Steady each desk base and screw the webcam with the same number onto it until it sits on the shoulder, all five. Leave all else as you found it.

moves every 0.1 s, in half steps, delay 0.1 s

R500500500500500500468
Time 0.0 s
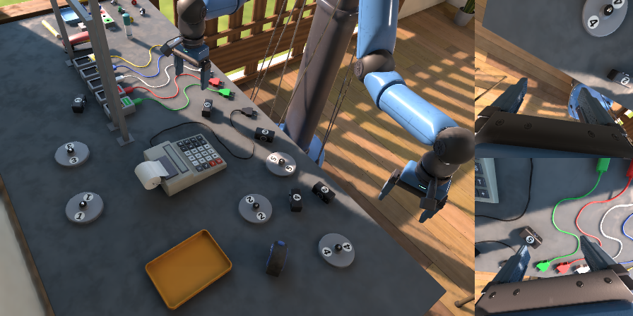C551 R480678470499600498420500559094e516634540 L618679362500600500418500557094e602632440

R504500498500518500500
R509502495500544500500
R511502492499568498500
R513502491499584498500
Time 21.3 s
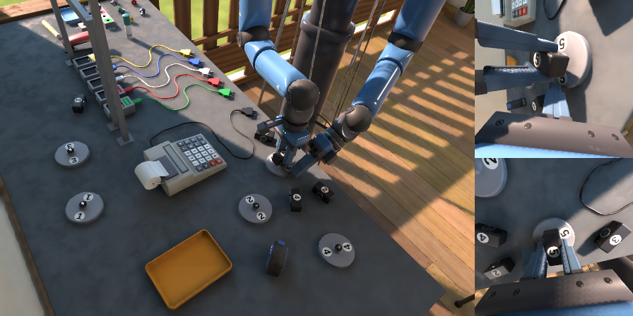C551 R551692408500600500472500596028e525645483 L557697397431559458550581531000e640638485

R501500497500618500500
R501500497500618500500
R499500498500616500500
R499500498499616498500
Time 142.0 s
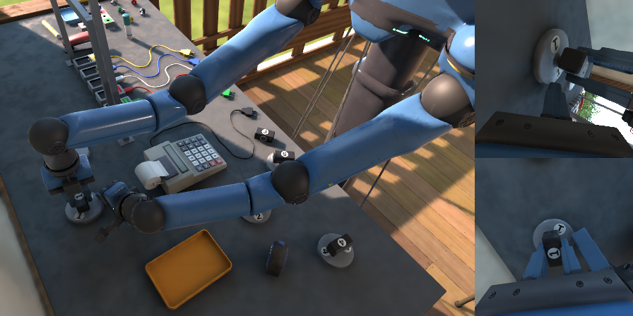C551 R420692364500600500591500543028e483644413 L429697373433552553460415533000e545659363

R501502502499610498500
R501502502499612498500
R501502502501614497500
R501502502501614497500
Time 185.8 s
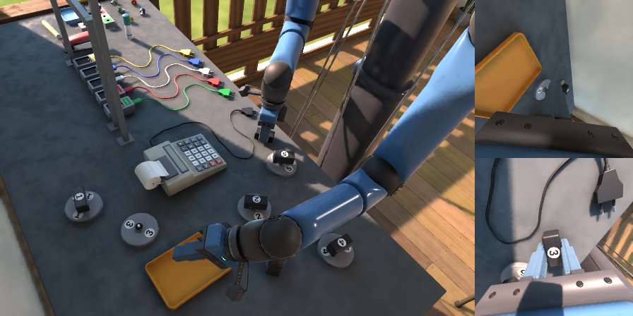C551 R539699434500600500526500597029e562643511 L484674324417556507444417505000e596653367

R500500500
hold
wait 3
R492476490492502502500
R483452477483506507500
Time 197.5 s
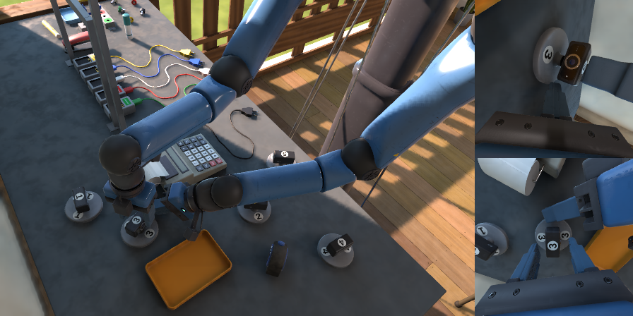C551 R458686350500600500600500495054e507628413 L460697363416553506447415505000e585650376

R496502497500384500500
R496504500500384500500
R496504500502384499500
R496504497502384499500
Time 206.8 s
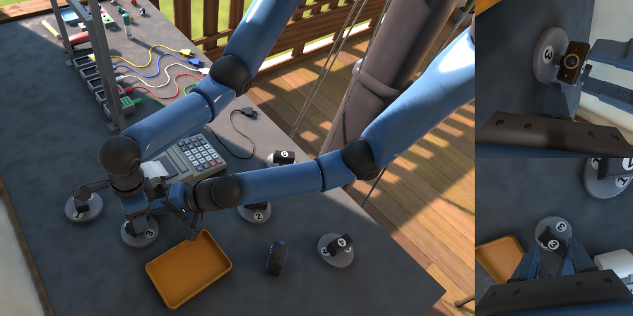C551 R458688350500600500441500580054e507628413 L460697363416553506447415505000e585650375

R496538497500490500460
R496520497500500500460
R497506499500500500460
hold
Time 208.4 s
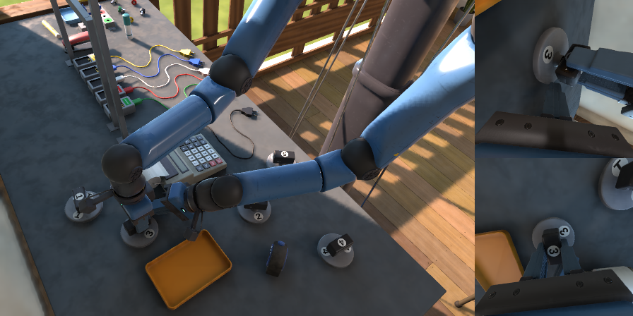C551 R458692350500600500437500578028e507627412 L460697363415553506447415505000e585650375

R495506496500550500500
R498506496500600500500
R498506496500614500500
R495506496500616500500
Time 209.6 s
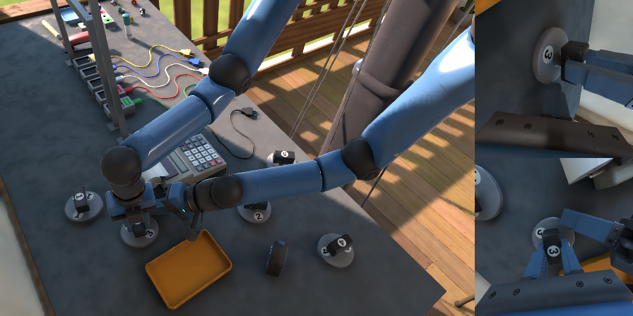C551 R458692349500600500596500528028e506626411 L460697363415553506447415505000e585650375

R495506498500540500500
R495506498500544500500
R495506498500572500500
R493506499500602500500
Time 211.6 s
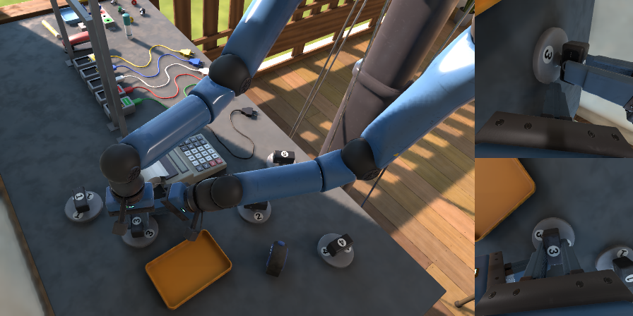C551 R457693351500600500400500491028e506627413 L460697363415553506447415505000e585650375

R497506499500570500500
R499506498500592500500
R497506499502564499500
R497506499500522500500
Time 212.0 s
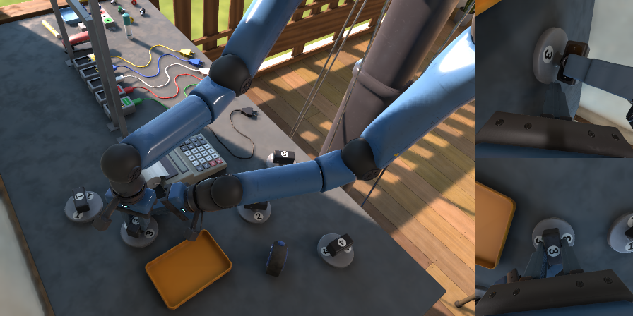C551 R457693351500600500409500541028e507627413 L460697363415553506447415505000e585650375

hold
hold
R496506497502498499526
hold
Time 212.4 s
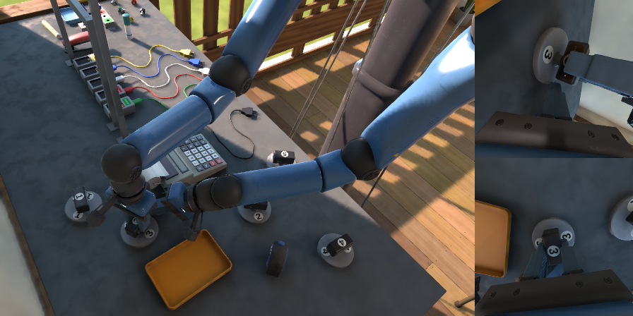C551 R458693351500600500410500544028e506627412 L460697363415553506447415505000e585650375

hold
hold
R496502497500500500500
R497502499
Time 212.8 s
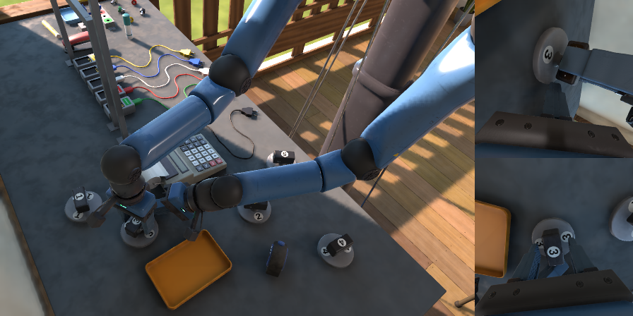C551 R457693350500600500410500544054e507627412 L460697363416553506447415505000e585650376

R497500499500492500500
R494480497500450500500
R494460494500406500500
R495472496502386499500
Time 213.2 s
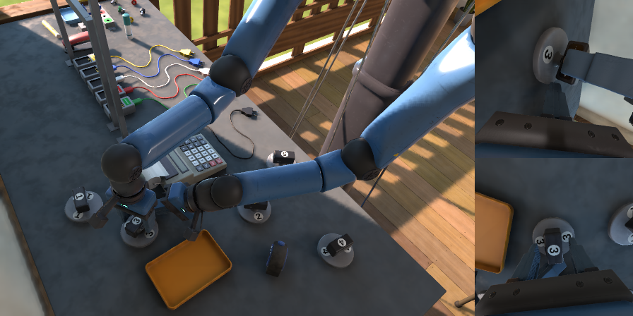C551 R457689350499600500402499519054e507628413 L460697363415553506447415505000e585650375

R496494497502384499500
R496502497502384499500
R496504497502384499500
R496504497499384498500
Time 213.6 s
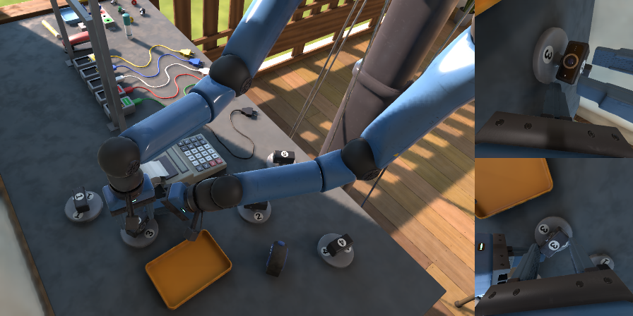C551 R457687350499600501424500435054e507627412 L460697363415553506447415505000e585650375

R496502497499384498500
R496502497502384499500
R496502497502384499500
R497504499500384500500
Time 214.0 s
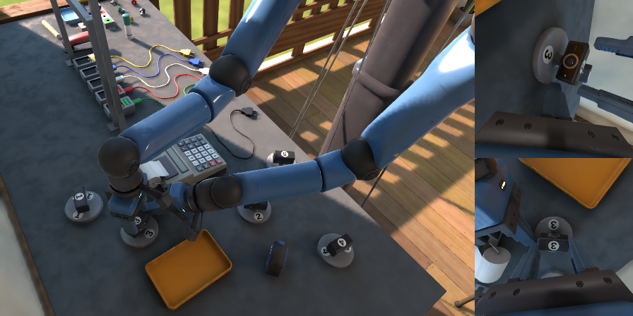C551 R457687350500600500504500400054e506627412 L460697363415553506447415505000e585650376

R497504499500384500500
R496504497502384499500
R496502497502384499500
R497502499500382500500
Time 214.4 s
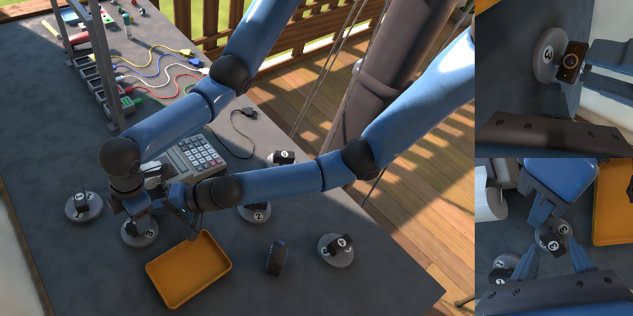C551 R457687350500600500587501450054e507627412 L460697363415553506447415505000e585650376

R497504499500384500500
R496504500502384499500
R495502498502384499500
R495502498502384499500
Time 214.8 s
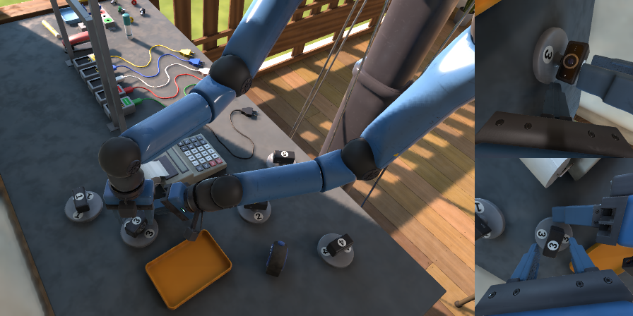C551 R457687350500600500593500537054e507627412 L460697363415553506447415505000e585650376

R497504499500384500500
R497504499499384498500
R496504497502384499500
R495502498500384500500
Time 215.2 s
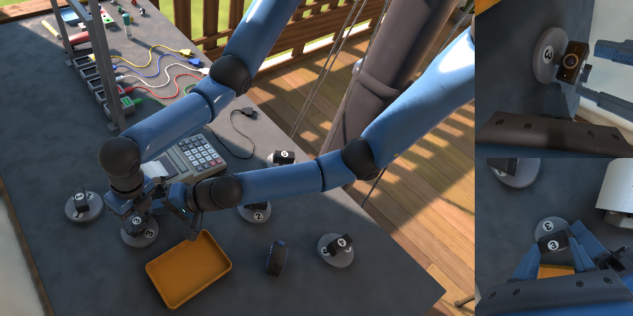C551 R457687350500600500529500596054e507627412 L460697363415553506447415505000e585650376

R496502497500384500500
R497506499500384500500
R496514497502392499500
R495530498502434499500
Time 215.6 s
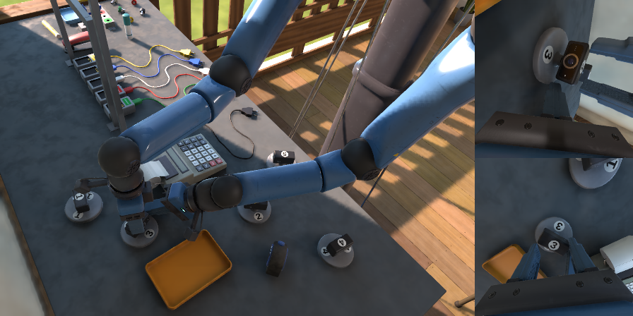C551 R457687350500600500453500588054e507627412 L460697363415553506447415505000e585650375

R496540497500478500460
R497530499500496500460
R497512499499500498460
hold
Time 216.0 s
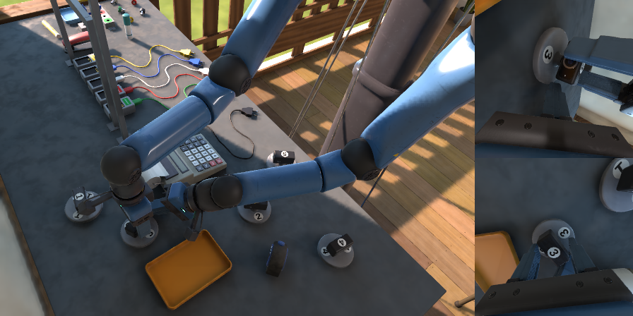C551 R457693350500600500437500577054e506627412 L460697363415553506447415505000e585650376

hold
R496502497500500500460
R496504497501500502470
hold
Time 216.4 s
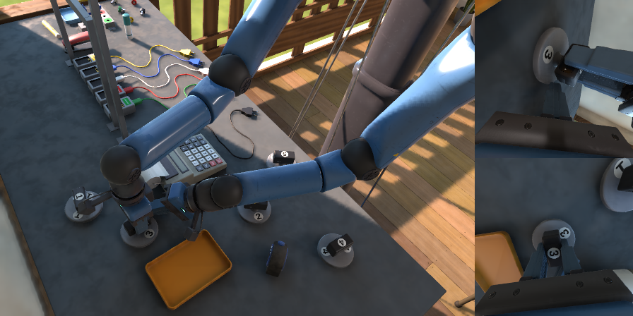C551 R457693350500600500437500577029e506627412 L460697363415553506447415505000e585650375

hold
hold
R496504497500516500500
R497504499500536500500
R497504499500564500500
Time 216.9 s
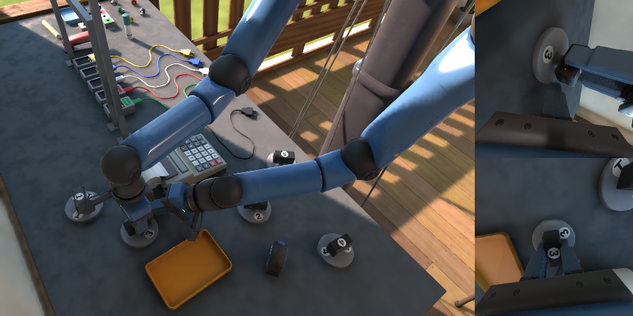C551 R457693350500600500444500583028e506627412 L460697363415553506447415505000e585650376

R496504497500590500500
R496504497500600500500
R496504497500602500500
R496504497500602500500
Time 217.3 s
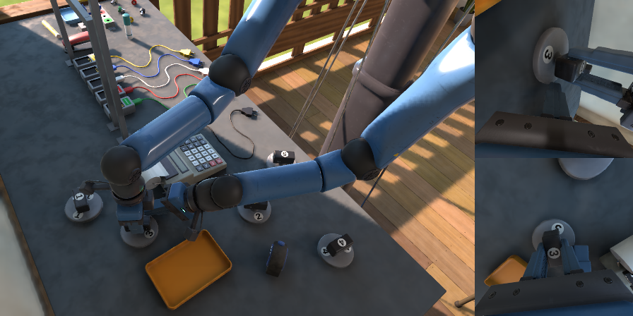C551 R457693350500600500509500600028e506627412 L460697363415553506447415505000e585650375

R496504497500602500500
R496504497500602500500
R496504497500602500500
R495506498500602500500
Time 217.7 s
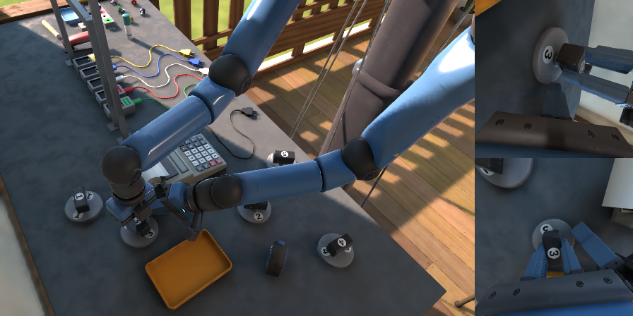C551 R457693350500600500583500556028e506627412 L460697363415553506447415505000e585650375

R495506498500602500500
R495506498500602500500
R496506500500602500500
R496506500500602500500
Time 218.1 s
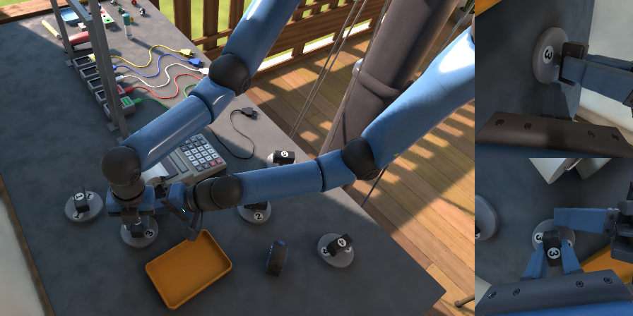C551 R457693350500600500600500490028e506627412 L460697363415553506447415505000e585650375

R496506500500602500500
R496506500500602500500
R496506500500602500500
R496506500500602500500
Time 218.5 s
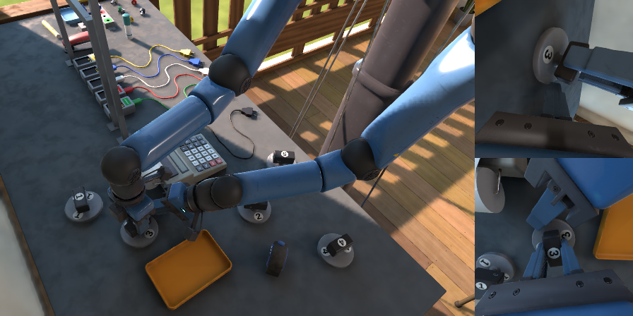C551 R457693350500600500563500423028e506627412 L460697363415553506447415505000e585650375

R496506500500602500500
R496506500500602500500
R496506500500598500500
R496506500500576500500
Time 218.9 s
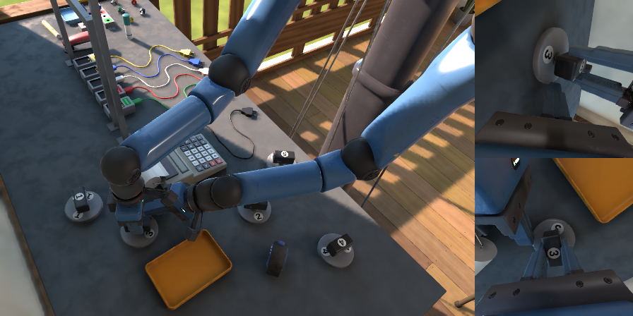C551 R457693350500600500481500402028e506627412 L460697363415553506447415505000e585650375

R497506499500556500500
R497506499500548500500
R497506499500544500500
R497506499500532500500
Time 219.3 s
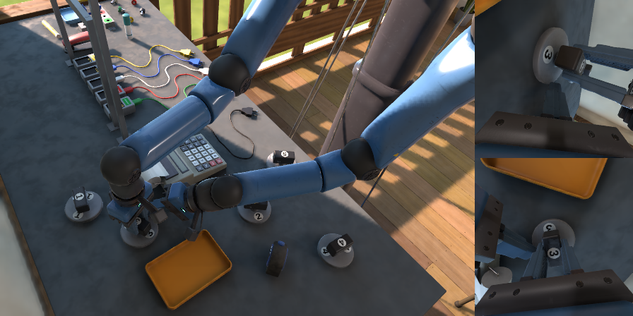C551 R457693350500600500445500416028e506627412 L460697363415553506447415505000e585650376

R496502497500484500500 L496502497500500500500
hold
hold
R500502500500498500500
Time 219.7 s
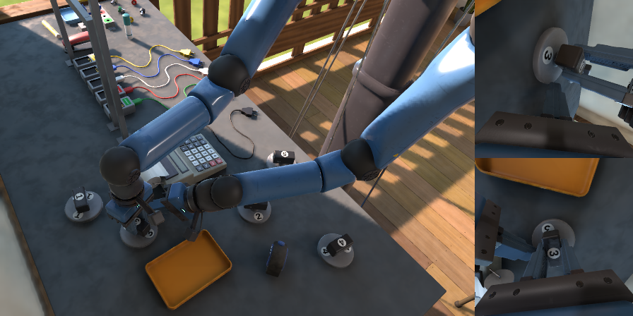C551 R457693349500600500451500413028e506627412 L459697362415553506448415505000e585651376

hold
R501502502500498500515
hold
hold
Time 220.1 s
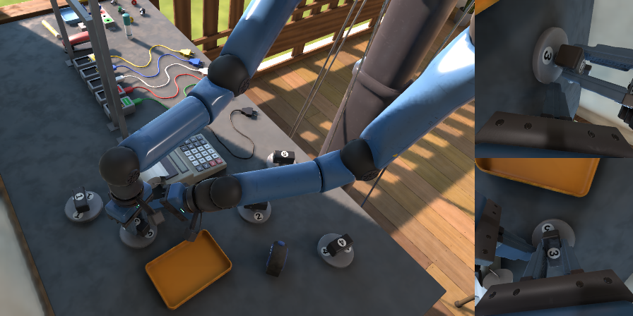C551 R457693349500600500451500413028e506627412 L459697362415553506447415505000e585650376

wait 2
R499500498
hold
L500498500
L500496500
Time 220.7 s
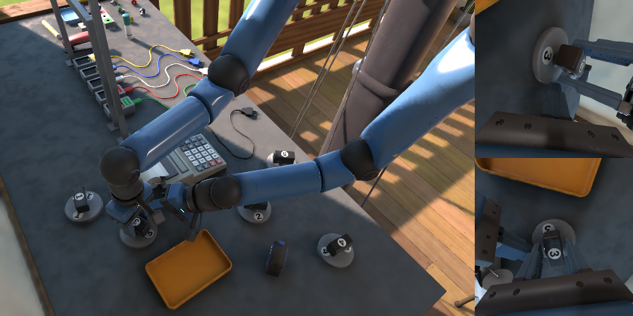C551 R457694350500600500452500412043e506627412 L459697362415553506447415505000e585650376

hold
L501498502
hold
hold
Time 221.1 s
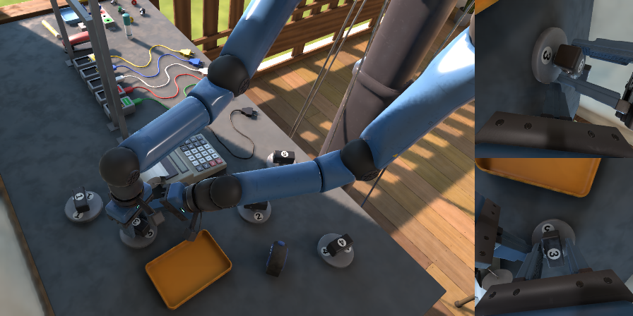C551 R457694349500600500452500412043e506627412 L459697363416553506447415505000e586651376

hold
hold
R502498504
R505496504
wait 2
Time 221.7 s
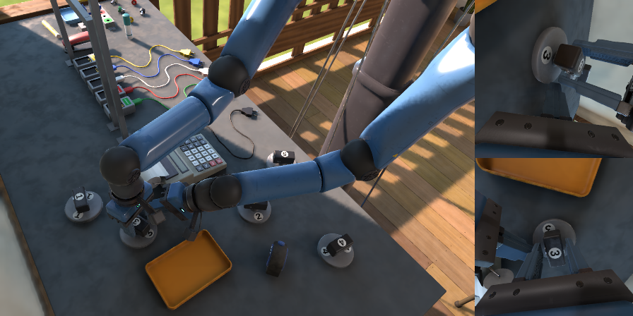C551 R457693350500600500452500412043e507628413 L459697363416553506447415505000e586651376

R500500500
hold
R500486500 L503494501
R500460500 L508484502496504500500
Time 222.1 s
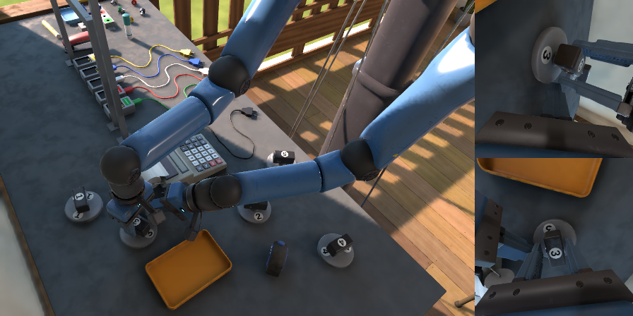C551 R457692350500600500452500412043e507628413 L459696363416553506447415505000e586651376

R497442499500490500500 L517476502491506500500
R496436497499470503500 L529472498491504500500
R492442493498448505500 L535468490490502499500
R489458488499428507500 L541462475487500498500
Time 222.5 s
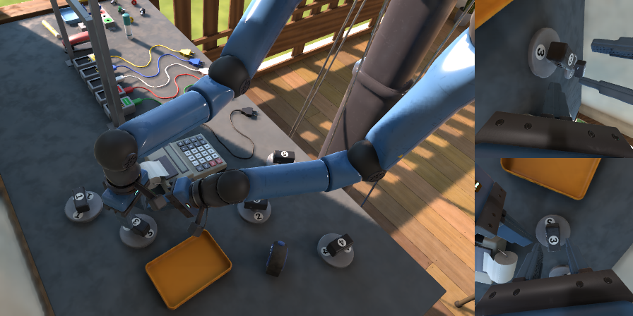C551 R456678349497600498480498402043e507627412 L466689361416554504447416514000e592653377

R484470484499412510500 L547456461487498498500
R480480481499402514500 L553456451489496497500
R478486480501398518540 L555454442491492496500
R480492479504398520540 L557452437491490496500
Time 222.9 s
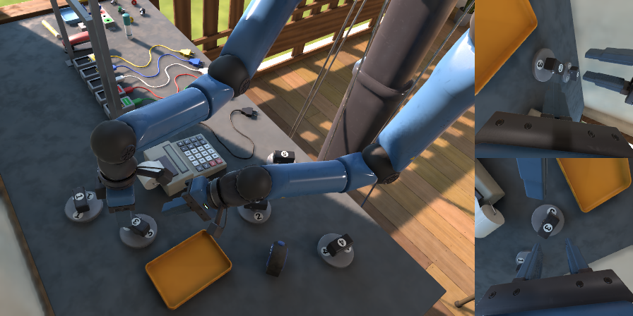C551 R452674345490599494544499410043e506626411 L476680351417556497444419518000e601655377

R480496481506398524540 L557452433494488497540
R481498483507396526540 L558452427496486497540
R482498485509396529533 L556454428496486497540
R483498486513400532500 L553460430496486497540
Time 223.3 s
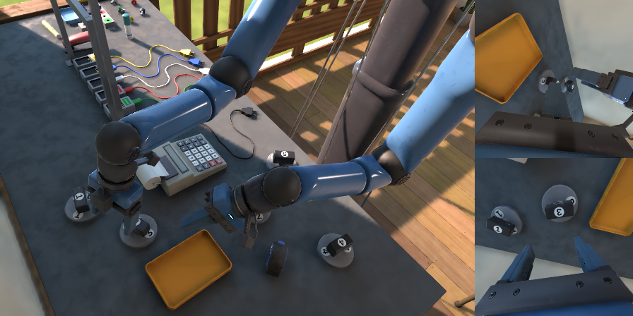C551 R447673341478597487594517469083e508628412 L489669335419558487441421516013e606656377

R487498489517402534500 L549466436496486497540
R492498493520402537500 L544470444499486498533
R500500500523404538500 L540474448500488500500
R506502506527404540500 L536478453498488501500
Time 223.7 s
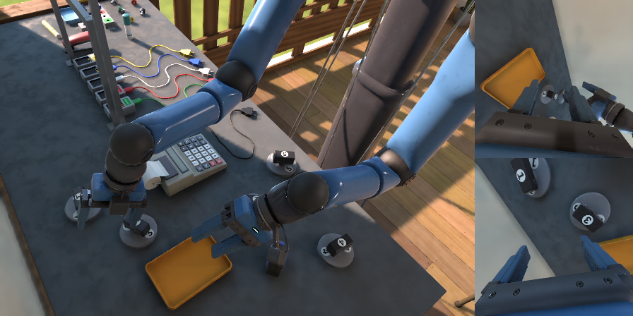C551 R445673339465591479580541544094e512633416 L500662322421558479439422511061e608656376

R510506510530406543500 L534482458497488499500
R515508515534408545500 L532484462499490498500
R519512517534416545500 L523490471500492500500
R521514518532426542500 L510496485
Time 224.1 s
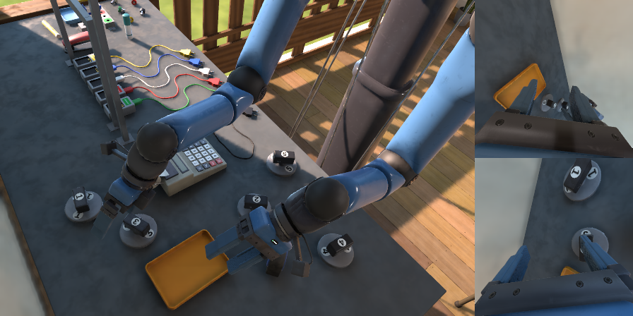C551 R449676343451582471508537592094e521642424 L506659314423558472438422507061e609656376

R525518521531434540500
R530526525529442541500
R533532527527452537500
R534536529522460531500
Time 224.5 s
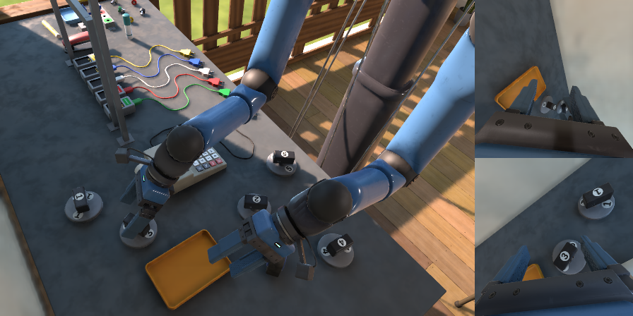C551 R455681348442574466465514592094e530650435 L506659314424558472438422507061e609656376

R530536525516470525500
R520530516511482517500
R514520508507492508500
R506510503
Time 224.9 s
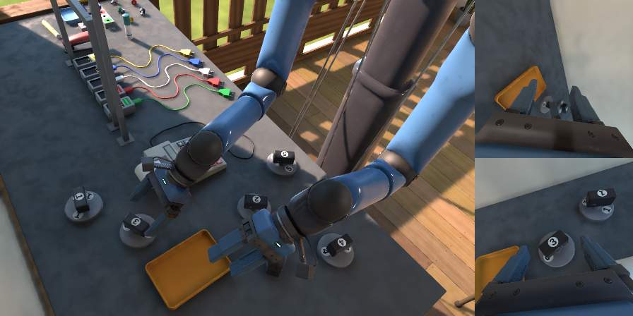C551 R460687352438570463449500586094e536653442 L506659314424558472438422507061e609656376

R501504502500500500500
R500500500
hold
R496504497
R490518494
